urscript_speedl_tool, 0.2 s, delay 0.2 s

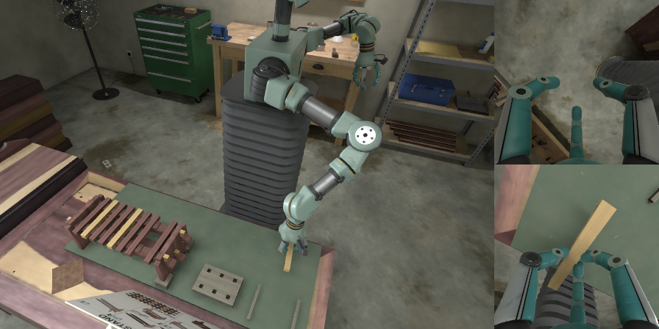R 177 888 536, 0 100 0, -96 0 26, 17, tips 0 -21 147, 10 10 143, -11 10 144. L 556 545 1172, 22 97 -14, -49 -2 -87, 59, tips 0 37 146, 33 -19 147, -33 -19 147. Base. Camera 969, 2 67 74, 100 -3 0

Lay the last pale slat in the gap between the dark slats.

speedl(in_tool([0.059, 0.215, -0.182, 0.02, -0.01, 0.05]), a=5) # right
rq_move(250) # right
set_thumb([0.000, 0.000, 0.000]) # right
set_index([0.000, 0.000, 0.000]) # right
set_middle([0.000, 0.000, 0.000]) # right
speedl(in_tool([-0.002, 0.003, -0.002, 0.00, 0.00, 0.00]), a=5) # left
rq_move(148) # left
set_thumb([0.000, 0.000, 0.000]) # left
set_index([0.000, 0.000, 0.000]) # left
set_middle([0.000, 0.000, 0.000]) # left
set_base([0.000, 0.000, 0.00])
